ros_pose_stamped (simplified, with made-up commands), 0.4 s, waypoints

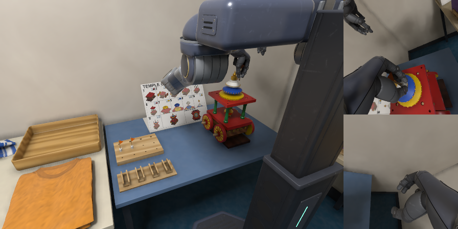R 513 -421 402, -1 0 -100, 87 -50 -1, 42, tips 15 18 124, 23 76 125, 6 75 125, -10 40 66, -21 39 60. L 354 -154 346, 0 1 -100, -34 94 1, 5, tips 16 -35 124, 24 -53 125, 7 -56 126, -10 -43 56, -22 -42 51. Base. Camera -343 458 625, 82 -30 -49, -35 -94 -2
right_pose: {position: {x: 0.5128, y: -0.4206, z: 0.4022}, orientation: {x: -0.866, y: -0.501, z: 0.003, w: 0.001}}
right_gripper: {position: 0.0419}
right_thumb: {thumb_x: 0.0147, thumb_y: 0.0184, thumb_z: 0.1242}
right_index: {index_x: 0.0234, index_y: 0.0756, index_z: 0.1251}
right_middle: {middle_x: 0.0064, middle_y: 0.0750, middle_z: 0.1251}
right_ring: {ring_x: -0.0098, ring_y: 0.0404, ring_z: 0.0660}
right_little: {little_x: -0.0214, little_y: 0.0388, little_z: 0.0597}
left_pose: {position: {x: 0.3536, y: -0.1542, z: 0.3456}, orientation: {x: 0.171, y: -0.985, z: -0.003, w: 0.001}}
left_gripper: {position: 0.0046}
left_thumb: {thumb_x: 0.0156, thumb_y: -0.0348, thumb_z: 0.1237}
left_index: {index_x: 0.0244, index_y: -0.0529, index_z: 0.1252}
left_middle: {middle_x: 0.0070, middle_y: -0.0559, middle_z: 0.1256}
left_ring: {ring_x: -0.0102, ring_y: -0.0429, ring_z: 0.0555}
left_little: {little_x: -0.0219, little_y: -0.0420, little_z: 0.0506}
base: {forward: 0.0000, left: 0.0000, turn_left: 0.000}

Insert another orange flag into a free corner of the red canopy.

right_pose: {position: {x: 0.5129, y: -0.4205, z: 0.4022}, orientation: {x: -0.866, y: -0.501, z: 0.003, w: 0.001}}
right_gripper: {position: 0.0417}
right_thumb: {thumb_x: 0.0149, thumb_y: 0.0186, thumb_z: 0.1242}
right_ring: {ring_x: -0.0098, ring_y: 0.0403, ring_z: 0.0651}
right_little: {little_x: -0.0212, little_y: 0.0387, little_z: 0.0597}
left_pose: {position: {x: 0.3364, y: -0.2364, z: 0.2762}, orientation: {x: 0.171, y: -0.985, z: 0.000, w: 0.001}}
left_gripper: {position: 0.0000}
left_thumb: {thumb_x: 0.0172, thumb_y: -0.0497, thumb_z: 0.1187}
left_index: {index_x: 0.0224, index_y: -0.0465, index_z: 0.1228}
left_middle: {middle_x: 0.0060, middle_y: -0.0467, middle_z: 0.1214}
left_ring: {ring_x: -0.0104, ring_y: -0.0432, ring_z: 0.0552}
left_little: {little_x: -0.0215, little_y: -0.0420, little_z: 0.0506}
base: {forward: 0.0001, left: 0.0001, turn_left: 0.000}
